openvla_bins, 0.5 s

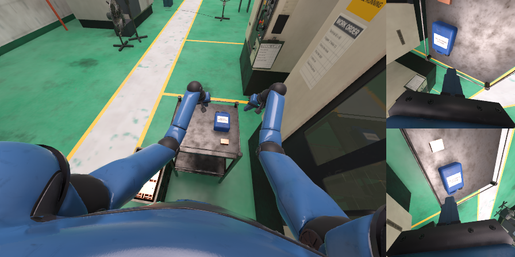R 342 -129 830, -30 25 92, -91 -37 -19, 0. L 87 -161 850, 35 17 92, -94 10 34, 0. Camera 1745, 0 -57 -82

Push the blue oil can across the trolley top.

125 88 133 144 119 143 0 168 93 129 148 142 113 0
